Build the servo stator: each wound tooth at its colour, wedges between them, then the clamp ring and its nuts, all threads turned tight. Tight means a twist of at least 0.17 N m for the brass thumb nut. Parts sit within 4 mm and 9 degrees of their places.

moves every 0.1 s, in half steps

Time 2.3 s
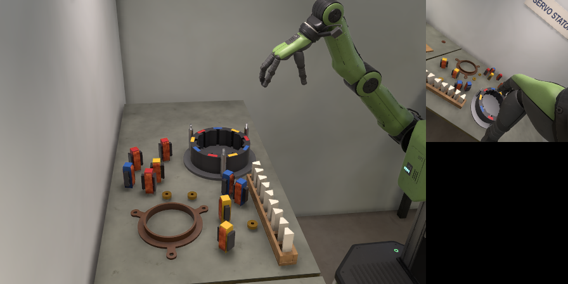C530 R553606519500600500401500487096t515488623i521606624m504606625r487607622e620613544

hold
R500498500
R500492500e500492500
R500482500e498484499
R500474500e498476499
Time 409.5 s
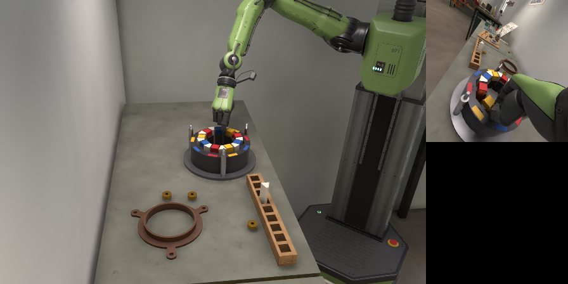C530 R513659546500600497472497404006t514534624i516564625m507545562r490544555e546562616

Rt505535483i507462480
Rt502518494i503480493
Rt500499500i499500500
Rt500499500i500502500
Rt500498500i500503500
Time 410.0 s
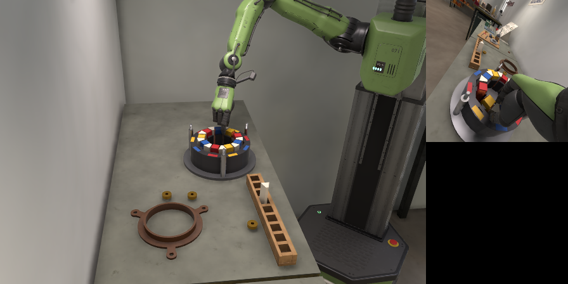C530 R513659546500600497472497404009t514531624i515565625m507545562r490544555e546562616

Rt500497500i501503500
Rt500493500i500505500m500499503r500499503
Rm500498507r500499505
Rt501496500i500501500m500499508r500499505
Rt501499500i500499500m500499507r500499505
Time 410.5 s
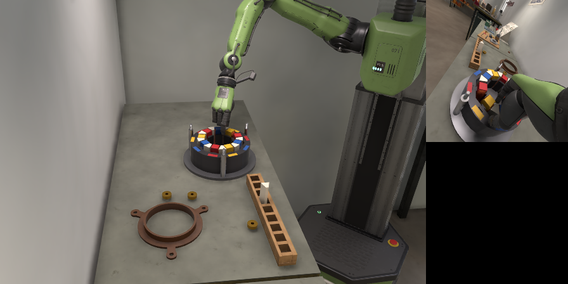C530 R513659546500600497472497404017t514524624i516570625m507544569r490542560e546562616

Rm500500505r500499505
Ri499499500r500499504
Rm500500502r500499503
Rr500499502
R502494501e500494500
R502480501e500480500
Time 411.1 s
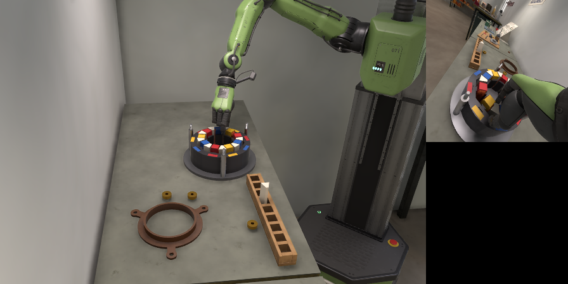C530 R513659546500600497472497404017t515524624i515569625m507543574r490540566e546561616

R500464500e500464500
R500452500e499458502
R502448501e501454503
R502450501e501454503
R501458503e499456497
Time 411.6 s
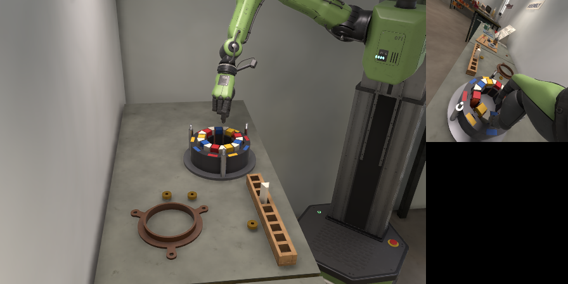C530 R513647546500600496472497404017t515524624i515569625m507543574r490540566e546550616

R501474503e500468496
hold
hold
hold
hold
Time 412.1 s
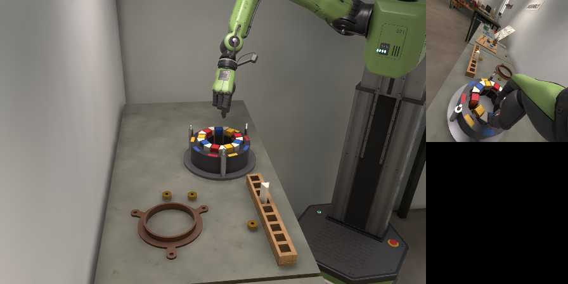C530 R513644547500600497472497404017t515524624i515569625m507543574r490540566e546546616

hold
B502500503
B508500514
B518500528
R499502491 B528501540
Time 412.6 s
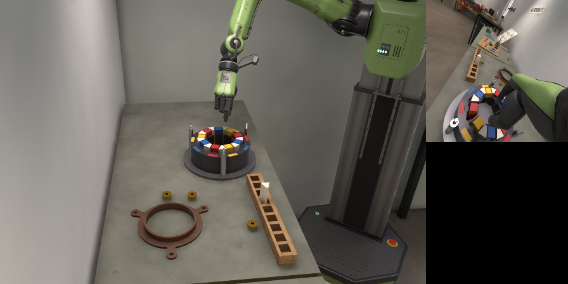C530 R514643535500600496478496403017t515524624i515569625m507543574r490540566e543546606

R498504489503500499500 B536501546
B542501554
R501500498 B544501559
B543501561
R504498500 B540501558
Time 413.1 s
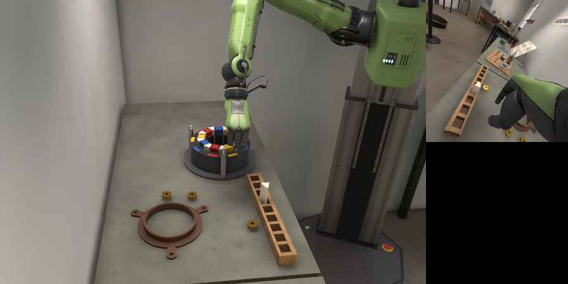C530 R521644487501600498498498400017t515524624i515569625m507543574r490540566e534546557

B534500550
B526500539
R500498504 B516499525
B506499511
R497498508
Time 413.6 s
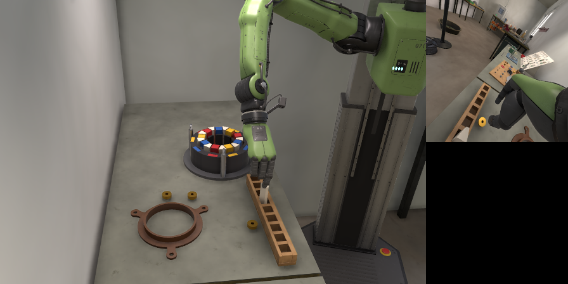C530 R532644453501600498513498401017t515524624i515569625m507543574r490540566e534546530

hold
R499498502
hold
hold
R502500501
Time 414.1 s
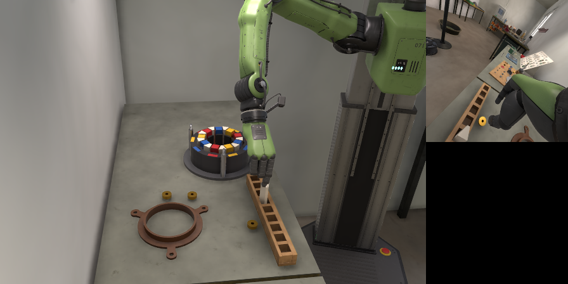C530 R532644453501600498513498401017t515524624i515569625m507543574r490540566e534546530

hold
hold
hold
R506508513503500492500t500498500i500502500 B500500500
R510518529504498484500
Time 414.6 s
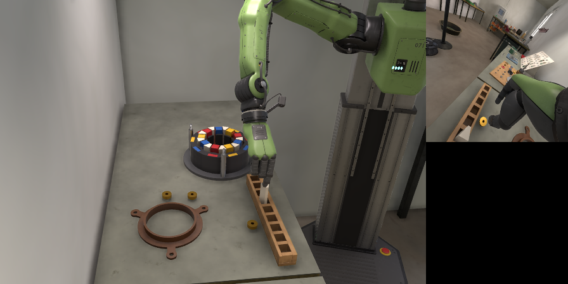C530 R533644454502600498513498401017t515524624i515569625m507543574r490540566e534547531

R513526545506498477500
R513528552506496472500
R510524542506498477500
R509514527504498484500
R506506513
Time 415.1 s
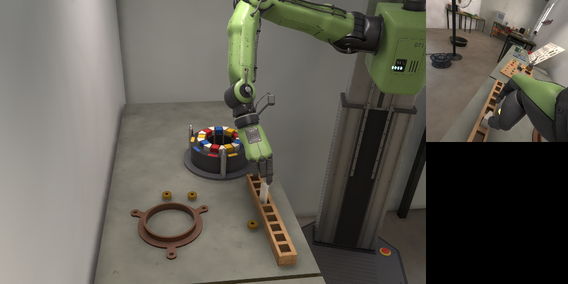C530 R537650465523597503515500401020t515522624i515571625m507543574r490540566e528554539

R503502503501500498500
hold
hold
hold
R500504500
R500516500e500518500
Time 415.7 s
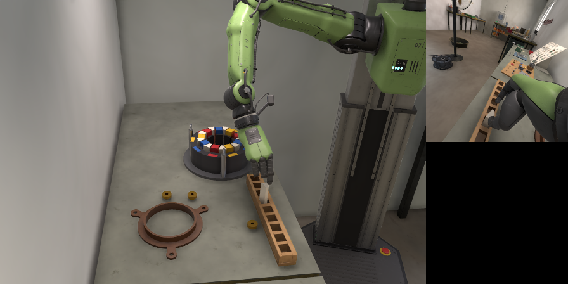C530 R537651466524597504515500401020t515522624i515571625m507543574r490540566e528555540

R500532500e500532500
R500540500e501540498
R501534498e501536498
R501520498e501522498
hold
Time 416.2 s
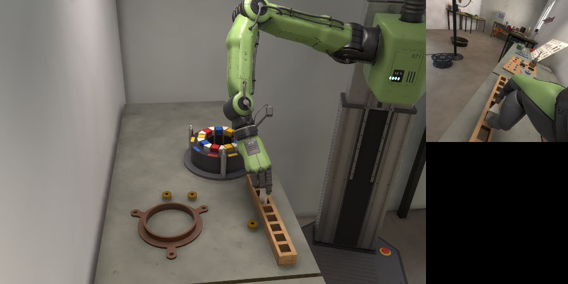C530 R537659466524597504515500401020t515522624i515571625m507543574r490540566e528563539

hold
hold
hold
Rt500502500i500499500
Rt500506500i500495500
hold
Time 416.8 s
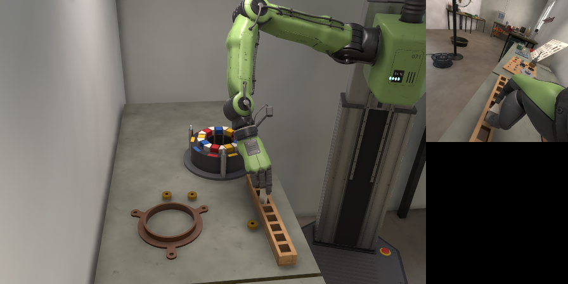C530 R537659466524597504515500401015t515526624i515569625m507543574r490540566e528563540

Rt500505500i500495500
Rt500505500i500495500
Rt500504500i500495500
Rt500504500i500495500
Rt501508497i502491497
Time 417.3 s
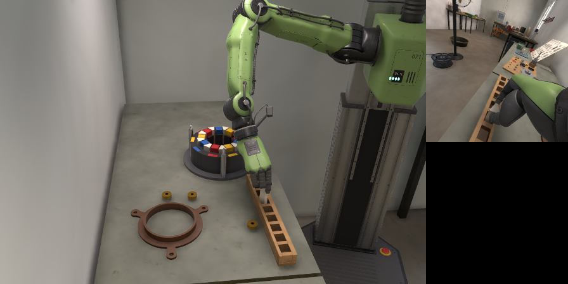C530 R537659466524597504515500401008t515530625i515564626m507543574r490540566e528563540

Rt502524491i504477491m500500498r500500497
Rt504537482i507465481m500500497
Rt505539480i507463480r500500497
Rm500500497r500500497
Rm500500497
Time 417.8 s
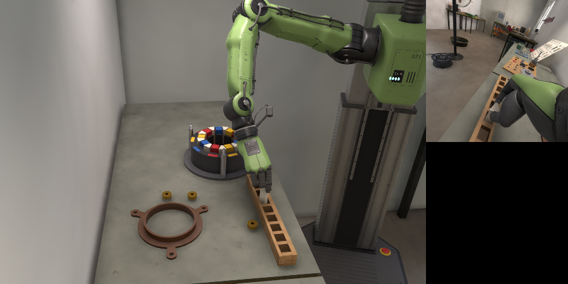C530 R537659466524597504515500401005t515533624i516563625m507543570r490540562e528563540

Ri507462479m500500497r500500497
Rm500500497r500501497
hold
R500494500m500500497r500501497
R500484500e500484500
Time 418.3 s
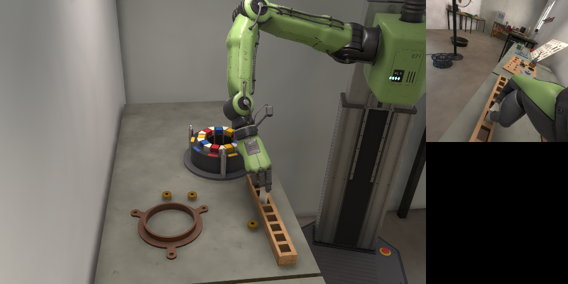C530 R537658466524597504515500401005t515533624i516563625m507543566r490542558e528563540

R502468501m500500497r500501498e500470500
R502454501e500458500
R502444501e500452500
R499442502t506537481m500501499r500501499e499452502
R499446502e500454500
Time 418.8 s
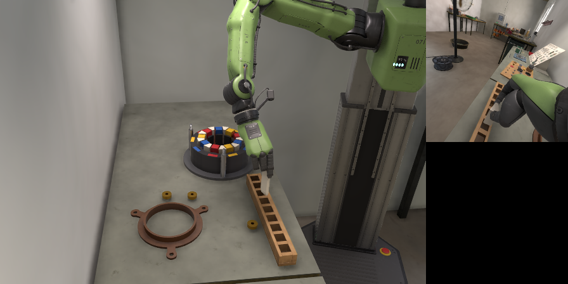C530 R537645465525597503516499401005t515533624i516563625m507544563r490543556e528552540

R500452504e500454500
R502454505e500456500
R503452503e500456500
R501452503e500454500
R501460503e501458498
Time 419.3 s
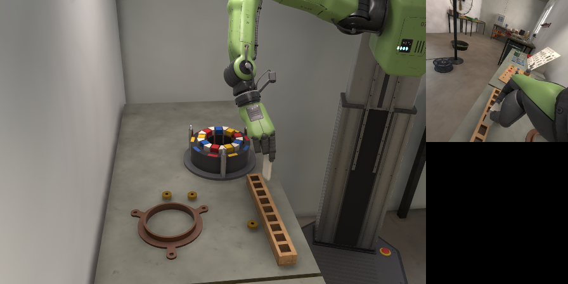C530 R537633465524597503516499401006t515533624i516563625m507544563r490543555e528539540

R500474504e499466497
R501488503
hold
hold
hold
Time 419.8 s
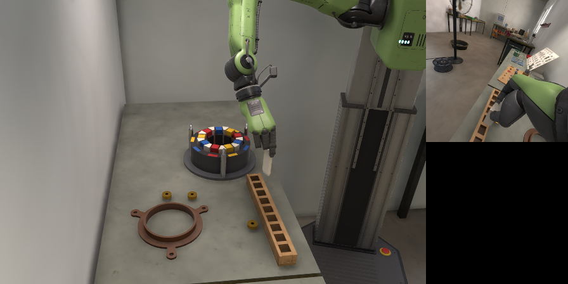C530 R537631466524597504515500401006t515533624i516563625m507544563r490543555e528535540

hold
B500500499
B500500493
B500500481
B500500467
R497500503 B500500455
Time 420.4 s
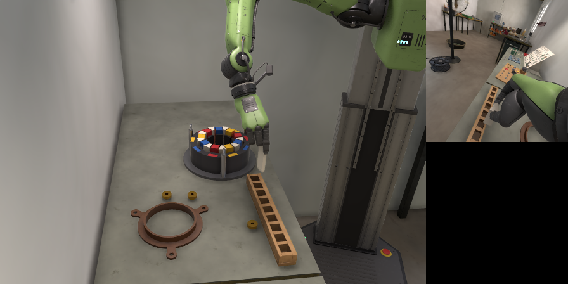C530 R532631471524597503510500401006t515533624i516563625m507544563r490543555e527535546

B500500445
B500500436
B500500430
B500500426
B500500423
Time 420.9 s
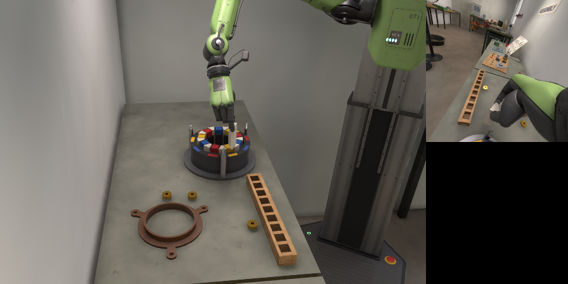C530 R515631499524597497489500401006t515533624i516563625m507544563r490543555e526535576

B500500422
B500500425
R500500500 B500500429
B500500435
B500500444
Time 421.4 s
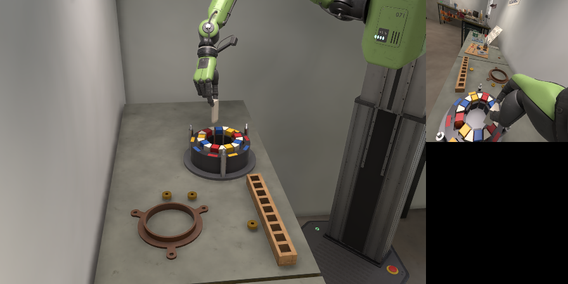C530 R502631540522597491462500407006t515533624i516563625m507544563r490543555e534535610

B500500454
R501498496 B500500465
B500500477
B500500490
R501500496
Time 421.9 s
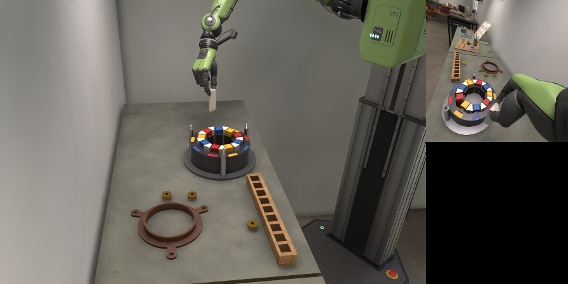C530 R500631561521597488450500414006t515533624i516563625m507544563r490543555e540535624

hold
hold
hold
hold
R510500484500508500500
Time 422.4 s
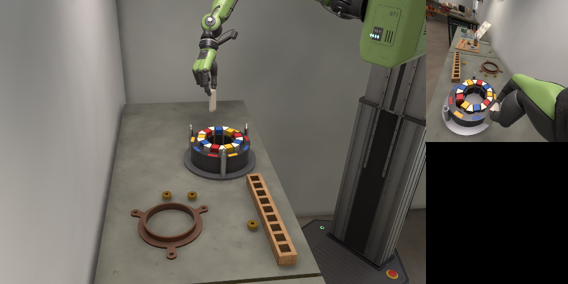C530 R501631561521597488450500413006t515533624i516563625m507544563r490543555e540535624

R521500465501516498500
R535498451503522499500
R543496448503526499500
R547494449501530498500t507537481
R550494452500530500500
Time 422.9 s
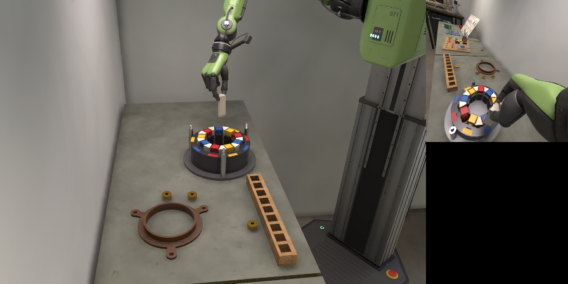C530 R508631550519597486435502424006t515533624i516563625m507544563r490543555e539529617

R552492457500530500500
R552492464500528500500
R542492473500522500500
R528494483498514499500
R513496494498508499500
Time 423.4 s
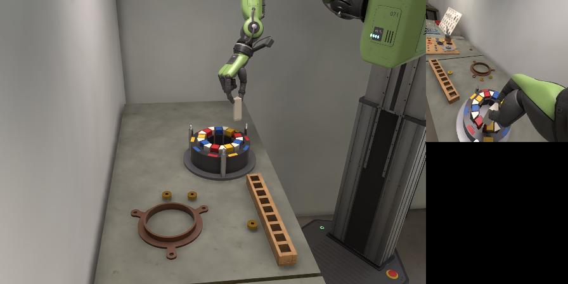C530 R521629540515597481418502443006t518532624i516562625m507544563r490543555e539521604

hold
hold
Rt503537481
hold
hold
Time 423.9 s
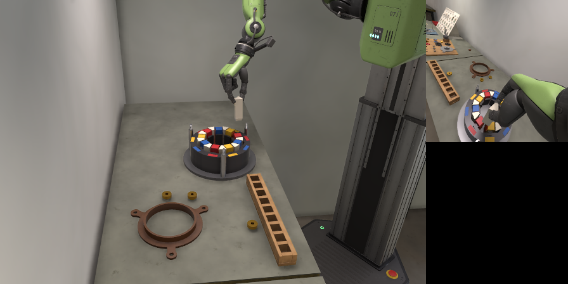C530 R521629540515597480417502444006t518532624i516562625m507544563r490543555e539521604

hold
R500500500
hold
R501510498e500510496
R501526498t502537481e500526496
R500540500e500538496
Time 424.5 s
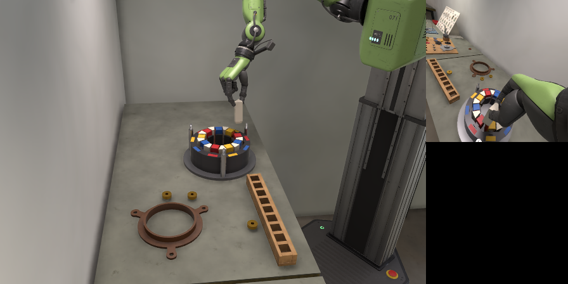C530 R521632540515597481417502444006t518533624i516562625m507544563r490543555e539524604

R500542500e501540498
R500532500e501532498
R501516498e501516498
R501502498
hold
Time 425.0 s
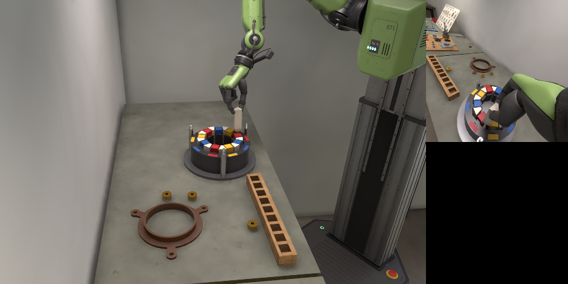C530 R521638540515597481417502444006t517533624i516562625m507544563r490543555e539530603

hold
hold
R501498503500498504500
R501496503501496509500
R502496501502496507500
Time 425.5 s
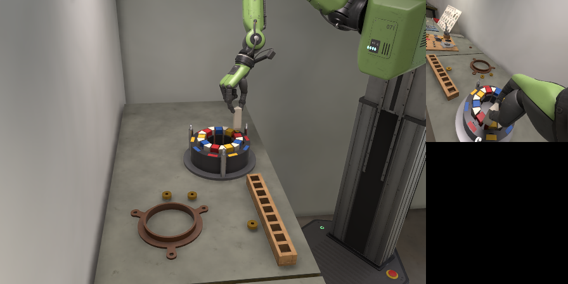C530 R521637540512598481418499442006t517533624i516562625m507544563r490543555e539530604

hold
Rt502537481i508462478
hold
hold
hold
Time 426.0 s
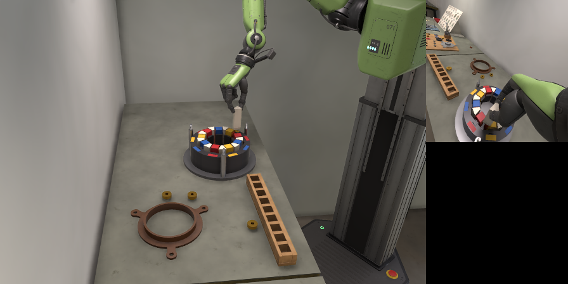C530 R521637540512598482419499442006t516533624i515562625m507544563r490543555e539530604

hold
R500502500
R500506500
R500508500
R501506498
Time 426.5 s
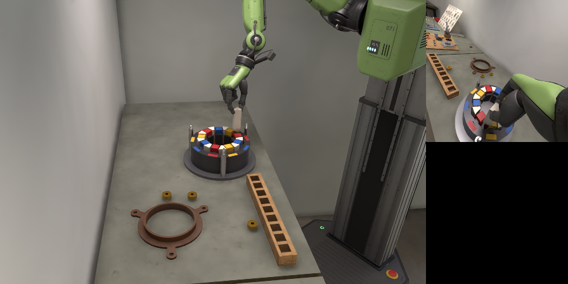C530 R521639540512598482419499442006t516533624i515562625m507544563r490543555e539531604

R501506498
R503508499e499510502
R500510500e501512503
R500510500e499512502
R500510500e500510500
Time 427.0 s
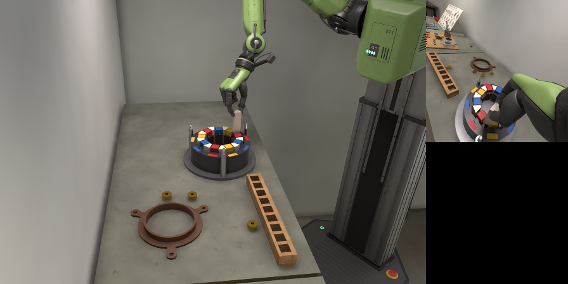C530 R521641540512598482419499442006t516533624i515562625m507544563r490543555e539534604

R500510500e500510500
R500510500e500510500
R500508500e500508500
R500508500e500508500
R501506498e500508500
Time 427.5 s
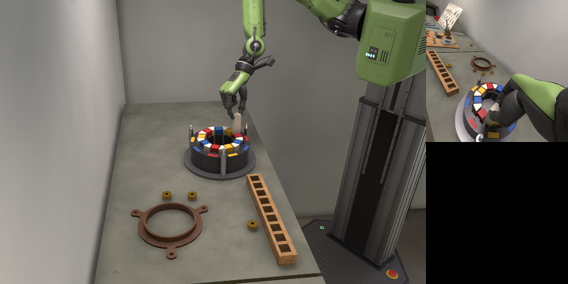C530 R521643540512598482419499442006t516533624i515562625m507544563r490543555e539536604

R501506498e500506500
R500506500e500506500
R500504500
hold
hold
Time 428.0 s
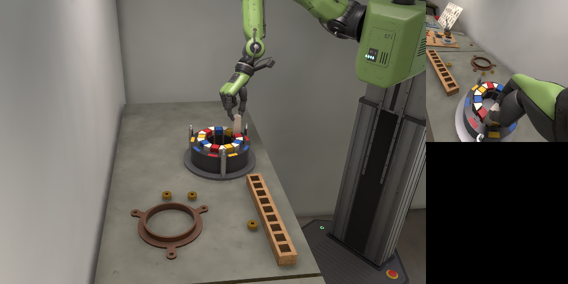C530 R521644540512598482419499442006t516533624i515562625m507544563r490543555e539537604

hold
R500504500
R500516500e499516502
R500530500t502537482i508461478e500532500
R501544498e500540496
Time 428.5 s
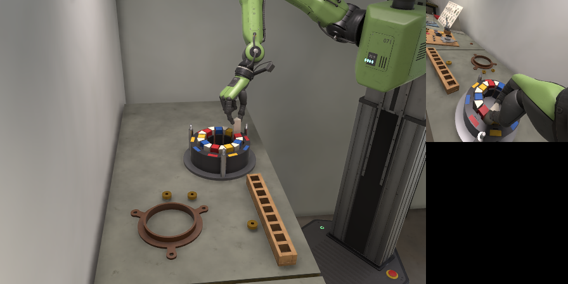C530 R521648540512598482419499442006t516533624i515562625m507544563r490543555e539541605

R501552498e499544491
R501550498e498544493
R499542497e501544503
R498526499e502532507
Re500514504
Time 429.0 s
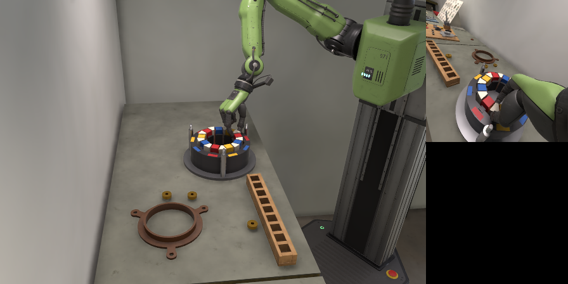C530 R521659540512598481419499442006t515532624i516562625m507544563r490543555e539552604

hold
hold
R499502502
hold
Rt502524491i504475489
Rt500504499i500495499
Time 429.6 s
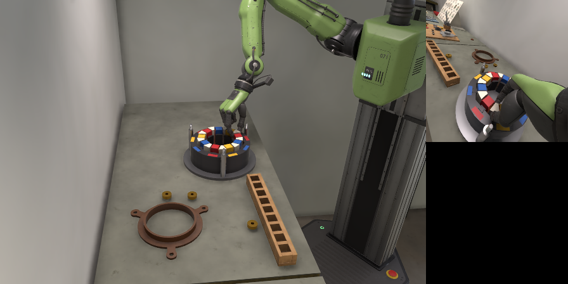C530 R521659540511598482419499442006t515532624i517562625m507544563r490543555e539552604

Rt500499500i499501500
Rt499498500i497503500
Rt499497500i499503500
Rt500494500i500505500m500500502r500499502
Rt500493500i499505500m500499506r500499505
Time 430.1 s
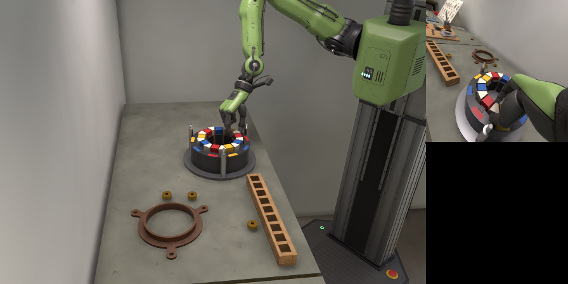C530 R521659540512598482419499442011t515529624i516566626m507544563r490543555e539552604

Rm500498507r500499506
Rt500496500i499500500m499499507r500499505
Rm499500506r500499505
Rm500500502r500499504
Rm500500502r500499503
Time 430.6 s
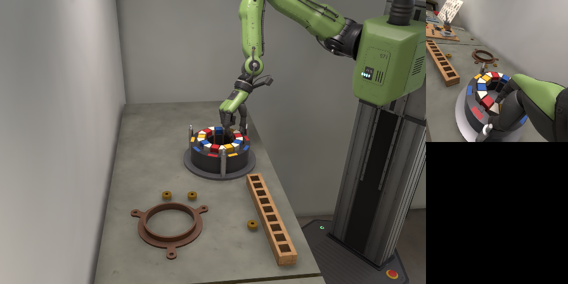C530 R521659540512598482419499442018t515523624i515570626m506543573r490541564e539552604

Rm500501502r500499502
Rt500500501m500501502
hold
R500498500
R500486500t500501500e500486500
R500468500e500468500
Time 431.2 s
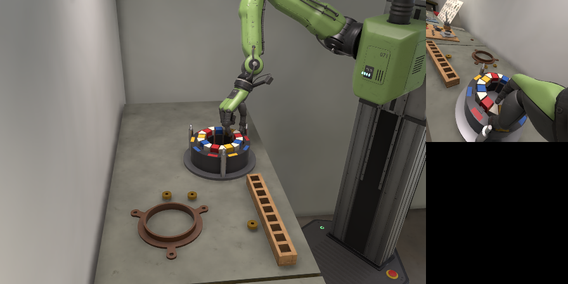C530 R521658540512598482419499442018t515523625i515569626m507543574r490540566e539551604

R502456501e499458502
R502456501t500501500e499458502
R500468500e499468502
R500486500e500486500
R500498500
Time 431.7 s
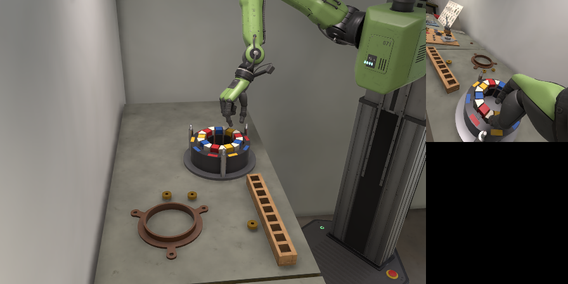C530 R521649540511598482419499442017t515525625i515569626m507543574r490540566e539542604

hold
hold
hold
Rt500494500i505512500m499497504r500498505
Ri505518502m499502508r499502509
Ri505518501m499504510r499502509
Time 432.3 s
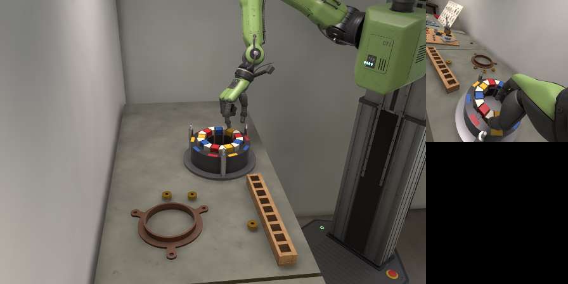C530 R521649540512598482419499442025t515521625i518579626m506542578r490539570e539542604

Ri502515500m499504510r499503510
Ri501514498m499505510r499504509
Rm500506509r499505509
Ri501508499m500507509r500506509
Ri500505499m500508509r500506509
